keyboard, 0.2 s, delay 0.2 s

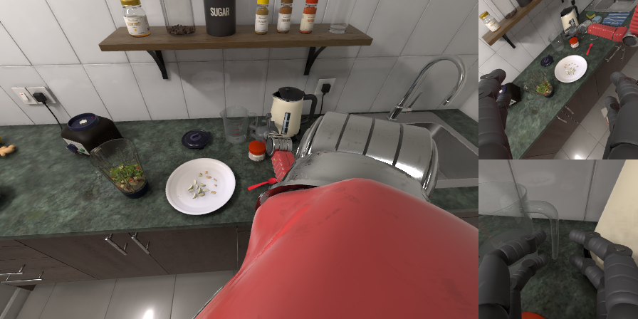R 91 564 732, -21 33 92, 98 0 22, 28, tips 18 -22 147, 18 22 146, -18 22 146, -18 -22 146. L -369 135 45, 41 48 78, 69 40 -61, 126, tips 18 74 147, 18 -74 147, -18 -74 147, -18 74 147. Camera 655, 0 73 68, 100 0 0

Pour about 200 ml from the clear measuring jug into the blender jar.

R> a3 f7 w10 x1
